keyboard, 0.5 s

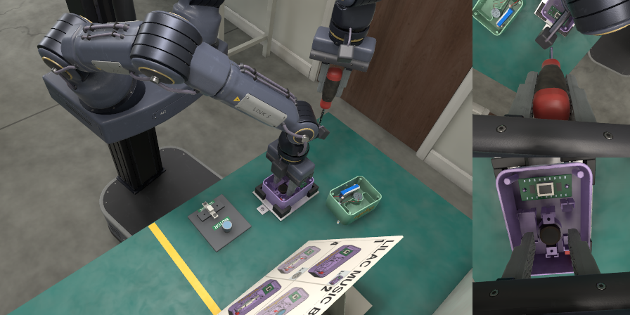R 150 768 534, 0 100 0, 63 0 -77, 36. L 218 514 608, 0 100 0, -94 0 34, 29. Base. Camera 1624, 3 78 63, 100 -4 0

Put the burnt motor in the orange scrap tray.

R> d1 f8 x36 L> x29
